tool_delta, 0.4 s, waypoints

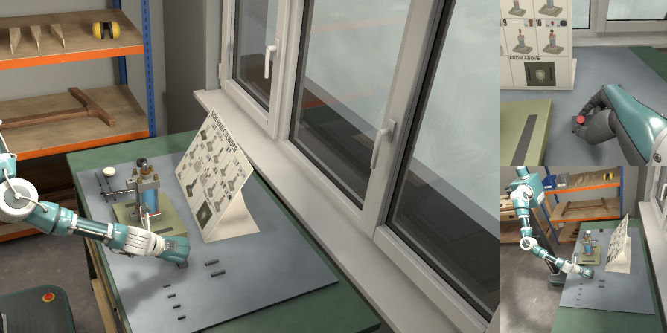R -162 1102 1157, -4 82 58, 100 0 6, 7, tips 15 29 124, 16 59 126, 7 44 68, -10 40 61, -21 40 55. Base. Camera 1920, 3 56 83, 100 -6 0

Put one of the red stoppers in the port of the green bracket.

R512500483501501500493t501514496i502485495m500500496r500501496l500501497 B500500500
